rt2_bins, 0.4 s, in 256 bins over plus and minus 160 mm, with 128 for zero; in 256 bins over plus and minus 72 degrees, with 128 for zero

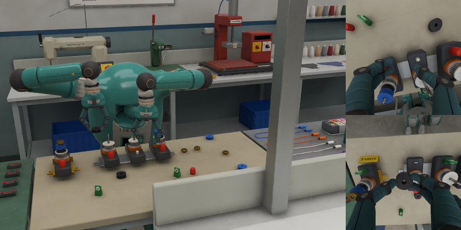R 425 -204 151, 0 0 -100, 1 100 0, 29, tips 0 -23 145, 12 23 146, -12 23 146. L 522 -14 112, 0 0 -100, -31 -95 1, 40, tips 0 29 145, 12 -28 146, -12 -28 146. Base. Camera 1866 -319 688, -90 28 -33, 30 96 -1

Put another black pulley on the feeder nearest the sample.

0 147 158 131 128 128 128 226 128 128 128 128 128 128 128 128 128 176 158 114 128 128 99 213 128 125 128 128 131 127 128 131 127 128 128 128
